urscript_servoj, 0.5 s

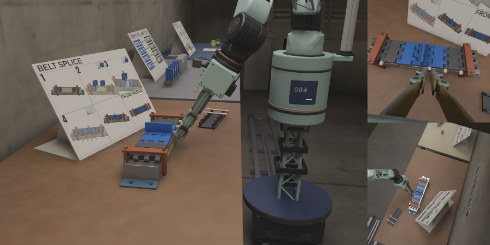R joints 20 56 87 129 -38 112, 862 -479 60, 0 -51 -86, -100 1 -1, 13. Torso joints 221. Base. Camera 1860 -327 433, -94 -14 -32, -15 99 0
servoj([0.3533, 0.9755, 1.5100, 2.2455, -0.6597, 1.9589])
rq_move(236)
set_torso([0.221])
set_base([0.000, 0.000, 0.0000])

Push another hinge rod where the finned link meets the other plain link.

servoj([0.3429, 0.9504, 1.5291, 2.2534, -0.6685, 1.9588])
rq_move(225)
set_base([0.000, 0.000, -0.0001])
